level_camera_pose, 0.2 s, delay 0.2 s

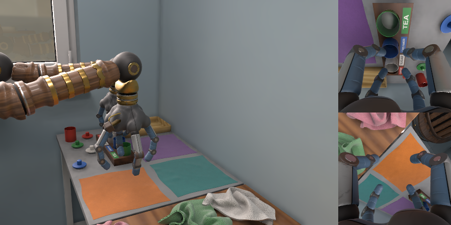R -111 402 799, 0 100 0, -46 0 89, 110, tips 0 -65 179, 65 0 178, 0 65 178, -64 0 179. L -219 453 1183, -9 98 16, -31 13 -94, 66, tips 0 42 178, 43 0 178, 0 -43 179, -43 0 178. Base. Camera 1341, 1 30 96, 100 -3 0
R472601450500600500454500589110t500500500i500500500m500500500r500500500 L445613546491598516469513406066t500500500i500500500m500500500r500500500 B500500500

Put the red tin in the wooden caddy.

L434612550491598517469513406065
